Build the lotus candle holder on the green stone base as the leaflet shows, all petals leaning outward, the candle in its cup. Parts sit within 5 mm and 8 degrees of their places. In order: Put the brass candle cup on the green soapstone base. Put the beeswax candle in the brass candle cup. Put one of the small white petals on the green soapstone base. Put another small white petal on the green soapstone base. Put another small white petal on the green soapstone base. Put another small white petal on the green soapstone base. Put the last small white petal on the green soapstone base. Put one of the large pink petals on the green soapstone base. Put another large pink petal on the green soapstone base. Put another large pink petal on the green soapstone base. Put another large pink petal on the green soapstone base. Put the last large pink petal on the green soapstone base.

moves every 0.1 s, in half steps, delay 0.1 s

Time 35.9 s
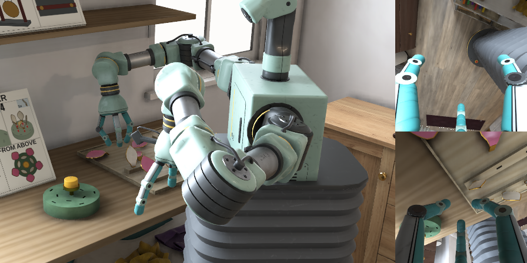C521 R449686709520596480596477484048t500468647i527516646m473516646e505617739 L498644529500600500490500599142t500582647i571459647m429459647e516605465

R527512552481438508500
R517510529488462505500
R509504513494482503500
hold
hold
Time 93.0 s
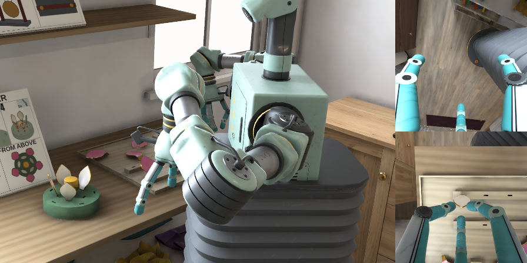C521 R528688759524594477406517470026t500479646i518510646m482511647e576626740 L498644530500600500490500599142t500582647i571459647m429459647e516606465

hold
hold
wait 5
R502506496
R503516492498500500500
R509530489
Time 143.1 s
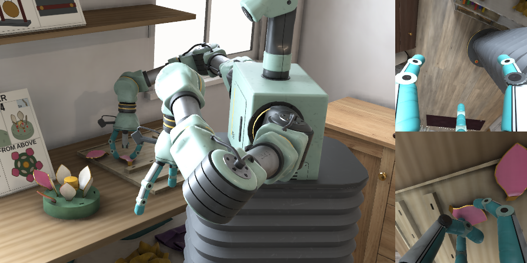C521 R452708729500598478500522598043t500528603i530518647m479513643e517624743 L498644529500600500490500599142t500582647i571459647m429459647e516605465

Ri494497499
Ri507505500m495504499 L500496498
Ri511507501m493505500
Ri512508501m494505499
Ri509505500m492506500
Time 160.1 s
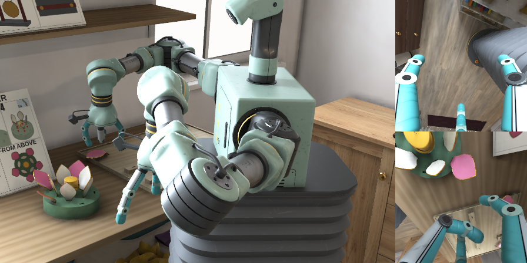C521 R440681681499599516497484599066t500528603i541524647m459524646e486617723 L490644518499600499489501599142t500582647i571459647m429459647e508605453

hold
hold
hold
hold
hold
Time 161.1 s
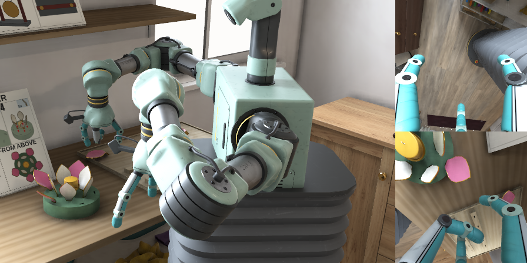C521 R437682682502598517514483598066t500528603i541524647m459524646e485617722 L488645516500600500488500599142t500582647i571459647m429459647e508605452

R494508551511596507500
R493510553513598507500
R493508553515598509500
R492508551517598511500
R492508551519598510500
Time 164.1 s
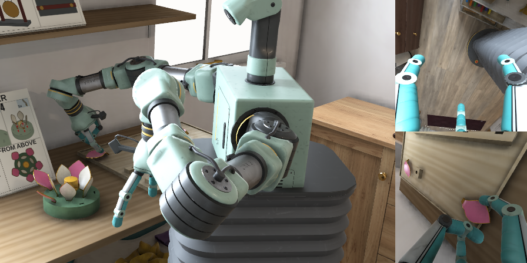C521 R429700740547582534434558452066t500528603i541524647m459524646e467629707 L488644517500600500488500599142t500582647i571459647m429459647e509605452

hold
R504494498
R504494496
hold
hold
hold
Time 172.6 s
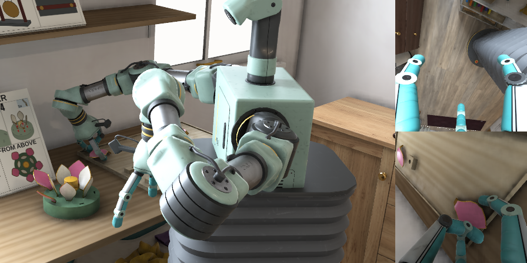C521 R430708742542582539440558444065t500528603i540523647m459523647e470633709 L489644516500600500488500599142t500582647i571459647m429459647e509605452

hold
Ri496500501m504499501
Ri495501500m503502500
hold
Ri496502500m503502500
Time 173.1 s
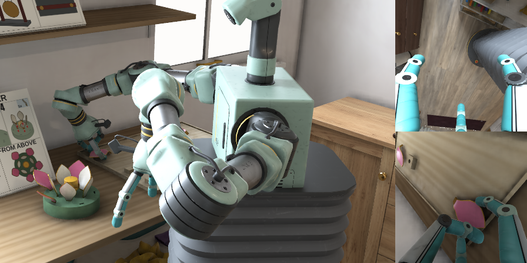C521 R430708742542582539440558444057t500528603i535520648m465520648e470633709 L488644517500600500488500599142t500582647i571459647m429459647e509605452

hold
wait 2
R504490500
R504478496498498500500
R508458477492492499500
R516440454484484495500i495499500m506499500
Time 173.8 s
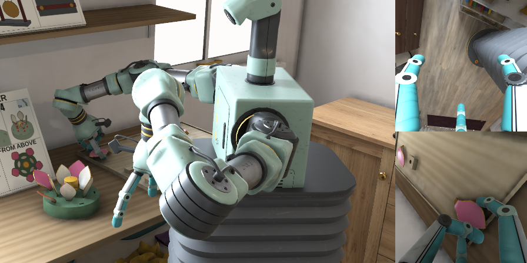C521 R430706742542582539440557444058t500528603i535522649m465522648e471632710 L488644517500600500488500599142t500582647i571459647m429459647e509605452

R526426425473476494500i493498500m507498500
R531424401465470495500i492497500m508497500
R534430385461464495500m508498499
R537442378461462495500
R539462372459460496500
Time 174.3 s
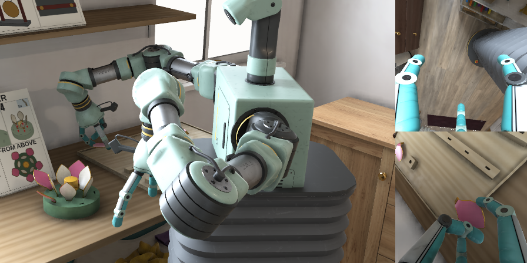C521 R434693727538587531453547425057t500528603i534521649m466521649e480621719 L489644517500600500488500599142t500582647i571459647m429459647e509605452

R540480366459460496500
R540490364460458498500
R540494362462458501500
R542496362462458503500
R542498360462458503500
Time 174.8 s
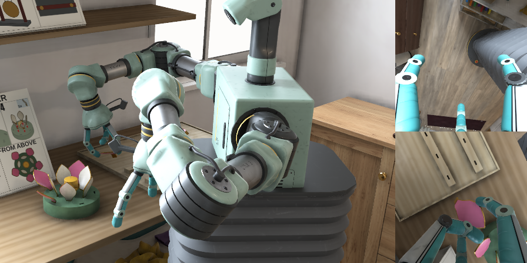C521 R444687693532594513487518403057t500528603i534521650m466521649e484621722 L488644517500600500488500599142t500582647i571459647m429459647e509605452

R542498360460458506500
R536498362463458507500
R518498368463456509500
R493498374463456511500
R456498383463456513500e439518451
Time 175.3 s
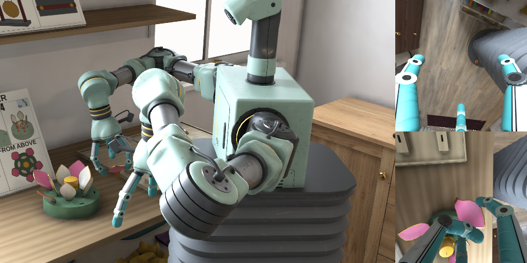C521 R451687661525597496521490403057t500528603i534521650m466521649e480625718 L488644517500600500488500599142t500582647i571459647m429459647e508605452

R427500396465458515500
R418506413471462515500
R430512432477470512500
R456516458485482509500
R480516480
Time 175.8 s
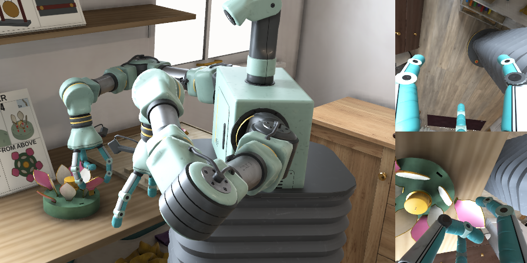C521 R436688637520596479552472420057t500528603i534521650m466521649e467629707 L488645516500600500488500599142t500582647i571459647m429459647e508605452

R495510494496498504500
R500502498498498502500
hold
hold
hold
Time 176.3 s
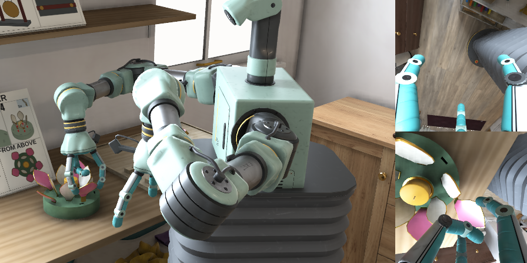C521 R434691635518595476557470423057t500528603i534521650m466521649e465631705 L489644517500600500488500599142t500582647i571459647m429459647e509605452

hold
hold
R502498504
hold
hold
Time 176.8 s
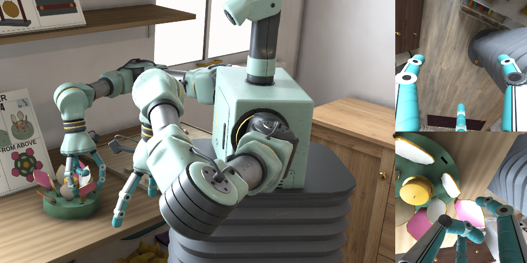C521 R434691635518595476557470423057t500528603i534521650m466521649e465631705 L488644516500600500488500599142t500582647i571459647m429459647e509605452

hold
hold
hold
hold
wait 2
R498504504502498500500
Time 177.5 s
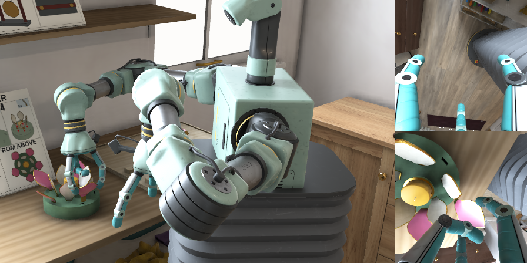C521 R434691635518595476557470423057t500528603i534521650m466521649e466631705 L488644516500600500488500599142t500582647i571459647m429459647e509605452

R495510507504496502500
R495512507
R497510506
R498508504
R500506502
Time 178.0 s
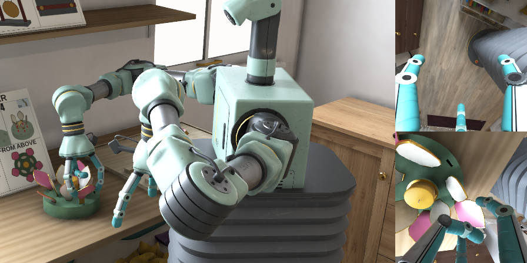C521 R432694636518596478558472424057t500528603i534521650m466521649e465632704 L488644516500600500488500599142t500582647i571459647m429459647e509605452

R502506502
R502504502
hold
hold
hold
hold
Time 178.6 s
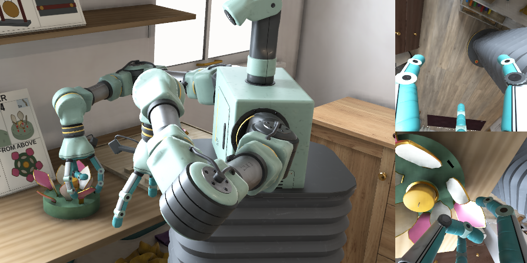C521 R432695636518596478558472424057t500528603i535521650m466521649e465633704 L488644516500600500488500599142t500582647i571459647m429459647e509605452

hold
hold
R502490500
R502480500
hold
hold
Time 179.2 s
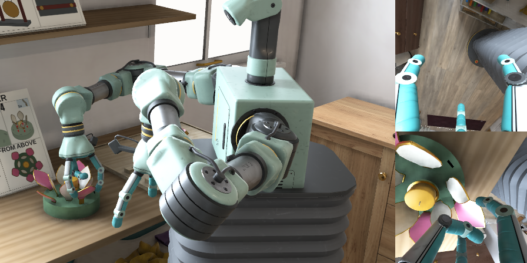C521 R432694636518596478558472424057t500528603i535521650m466521649e465632704 L488644516500600500488500599142t500582647i571459647m429459647e509605452

hold
R502496500
hold
hold
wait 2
R504502502502500502500
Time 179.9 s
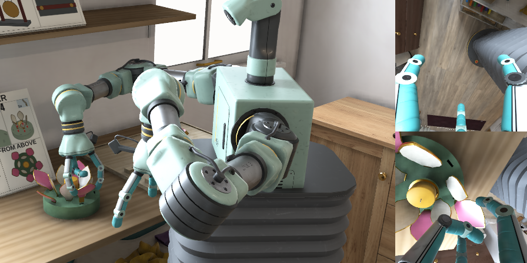C521 R432693636518596478558472424057t500528603i535521650m466521649e465631704 L488644516500600500488500599142t500582647i571459647m429459647e509605452

R504504502502502504500
R504508500
R504506500
R502506500
R502506502
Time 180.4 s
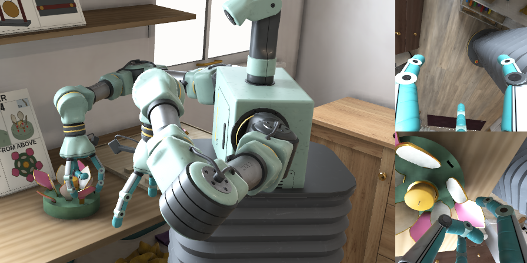C521 R432694636516596479558473423057t500528603i535521650m466521649e465632705 L488644516500600500488500599142t500582647i571459647m429459647e509605452

hold
hold
hold
hold
hold
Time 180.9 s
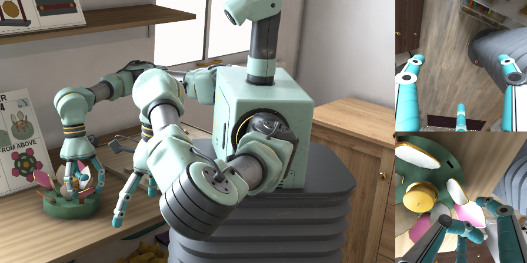C521 R432695636516596479558473423057t500528603i535521650m466522649e465633705 L488644516500600500488500599142t500582647i571459647m429459647e509605452

R500488500
R500478500
R502480500
hold
hold
hold
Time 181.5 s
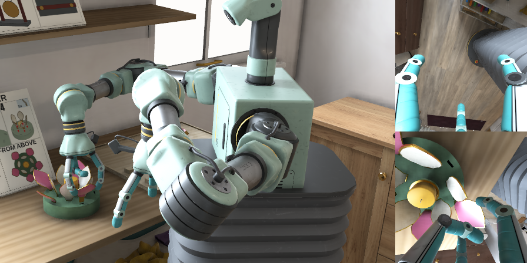C521 R432693636516596479558473423057t500528603i535521650m466521649e465631705 L488644516500600500488500599142t500582647i571459647m429459647e509605452

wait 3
R502496500
hold
hold
R500502498
R500506498500502500500
R500508498
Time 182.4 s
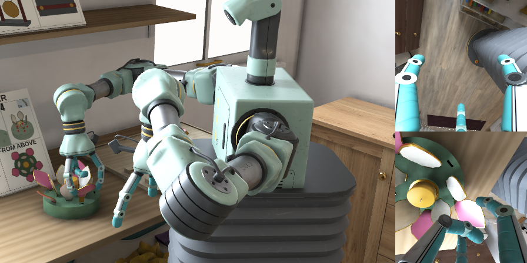C521 R432693636516596479558473423057t500528603i535521650m466521649e465631705 L488644516500600500488500599142t500582647i571459647m429459647e509605452

R500508500
R502506500
R502506502
hold
hold
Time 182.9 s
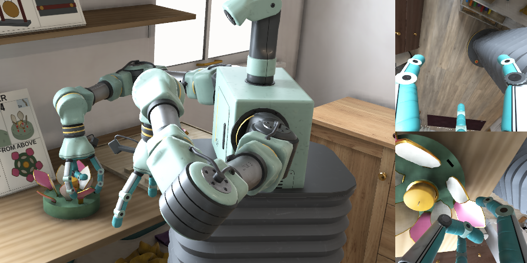C521 R432695636516596479557473422057t500528603i535521650m466522649e465633704 L488644516500600500488500599142t500582647i571459647m429459647e509605452

hold
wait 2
R500488500
R502480500
R502480500
hold
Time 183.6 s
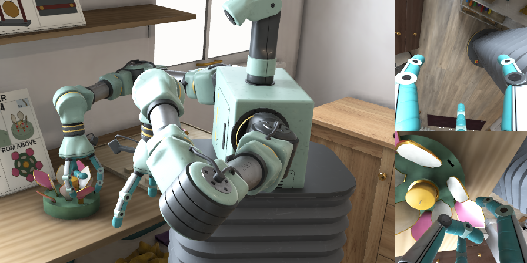C521 R432693636516596479557473422057t500528603i535521650m466521649e465632704 L488644516500600500488500599142t500582647i571459647m429459647e509605452

hold
hold
hold
hold
hold
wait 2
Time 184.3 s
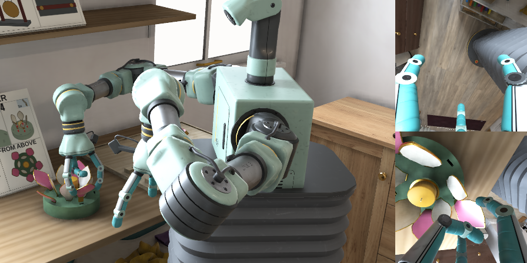C521 R432692636516596479557473422057t500528603i535521650m466521649e465631704 L488644516500600500488500599142t500582647i571459647m429459647e509605452

R506502499502500498500
R508506497504502498500
R506508497
R504508498
R502506500
R502506502
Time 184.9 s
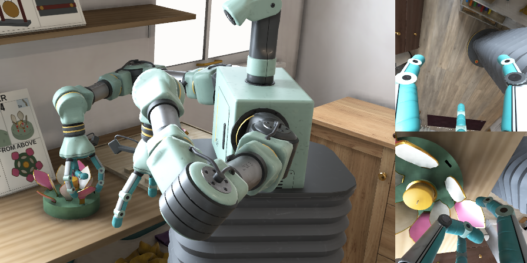C521 R433694636517597480556474421057t500528603i535521650m466521649e464632704 L488644516500600500488500599142t500582647i571459647m429459647e509605452

hold
hold
hold
hold
hold
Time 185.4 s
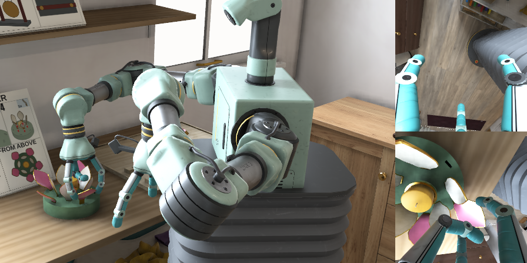C521 R433695636517597480556474421057t500528603i535521650m466521649e465633704 L488644516500600500488500599142t500582647i571459647m429459647e509605452

R500498500
R500500500
R500500500
hold
hold
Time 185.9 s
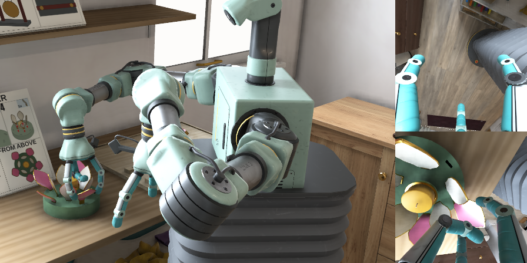C521 R432695636517597480556474421057t500528603i535521650m466521649e464633704 L488644516500600500488500599142t500582647i571459647m429459647e509605452

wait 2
R502502500498500502500
R502506500
R502510500
R502508500
hold
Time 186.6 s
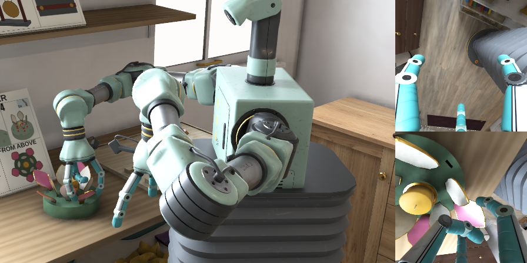C521 R432697636517597480556474422057t500528603i535521650m466521649e465633704 L488644516500600500488500599142t500582647i571459647m429459647e509605452

hold
hold
hold
hold
Ri504503500m494504500
Ri507504500m489506500
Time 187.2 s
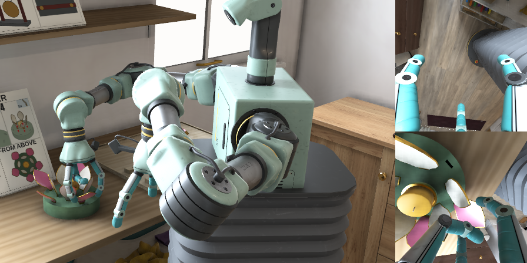C521 R432698636517597480556474422057t500528603i535521650m466521649e465634704 L488644516500600500488500599142t500582647i571459647m429459647e509605452

Ri510505500m488507500
Ri505502499m494503499
Ri500500498m501499499
Ri499499498m504497498
Ri499499498m503497499
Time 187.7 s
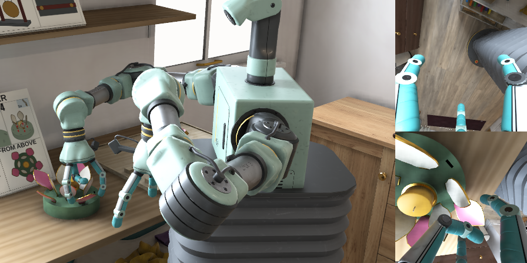C521 R432698636516597480556474422070t500528603i542525649m456527648e465634704 L488644516500600500488500599142t500582647i571459647m429459647e509605452

hold
hold
hold
R502488502
R502476502
R502454502
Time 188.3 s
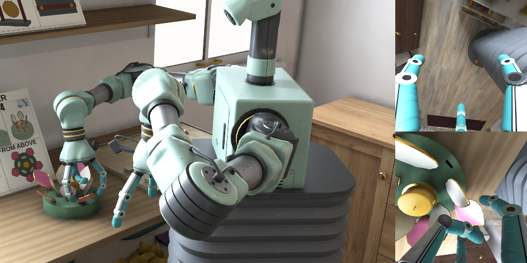C521 R432697636517597480556474422066t500528603i541524647m459524647e465634704 L488644516500600500488500599142t500582647i571459647m429459647e509605452

R503438506
R510436523
R518446549502500502500
R529464582504500504500
R536478609507500505500
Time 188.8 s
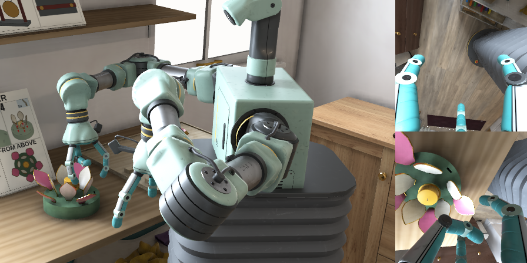C521 R434684642516597480557475421066t500528603i541524647m459524647e467627708 L488645516500600500488500599142t500582647i571459647m429459647e509605452

R541488625507500505500
R544490629506498503500
R544490629506498503500
R542490629507500505500
R541490625508500505500
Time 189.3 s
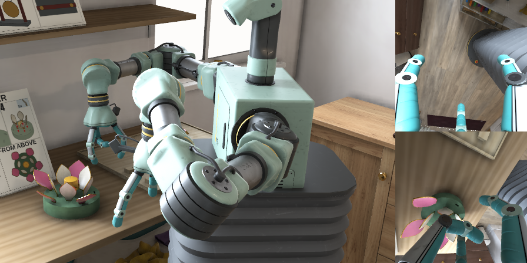C521 R443682671512598485558481421066t500528603i541524647m459524647e488622724 L489644517500600500488500599142t500582647i571459647m429459647e509605452

R539492617508500505500
R532494592
R522494562504500502500
R511496531
hold
